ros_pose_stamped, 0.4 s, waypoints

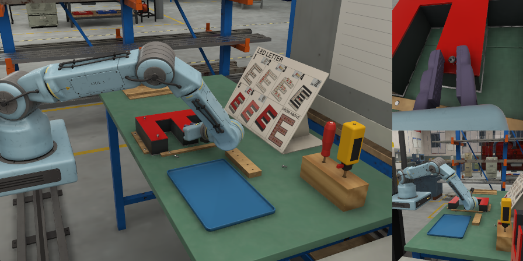R 588 -1 69, -24 95 -20, 97 24 0, 16. Base. Camera 124 -1131 622, 35 83 -42, 92 -39 1
pose: {position: {x: 0.5883, y: -0.0010, z: 0.0686}, orientation: {x: -0.477, y: -0.612, z: -0.388, w: 0.497}}
gripper: {position: 0.0161}
base: {forward: 0.0000, left: 0.0000, turn_left: 0.000}

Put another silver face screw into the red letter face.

pose: {position: {x: 0.5932, y: -0.0004, z: 0.0865}, orientation: {x: -0.477, y: -0.612, z: -0.388, w: 0.497}}
base: {forward: 0.0001, left: -0.0001, turn_left: 0.000}
